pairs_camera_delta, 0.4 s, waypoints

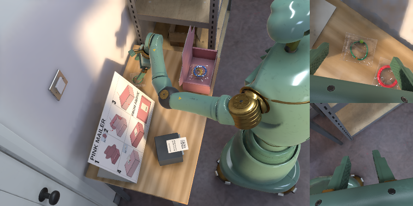R 595 -262 1669, -30 10 95, 61 -75 27, 40. L -83 -176 1555, -38 46 80, -11 -88 46, 110. Base. Camera 2153, -12 -45 -88

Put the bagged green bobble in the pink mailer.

R: position x=+0 y=+0 z=+1 | L: position x=-22 y=+51 z=+92 rotation rx=+0.3 ry=+0.2 rz=+1.2 | base forward=+0 left=+0 turn_left=+0.0
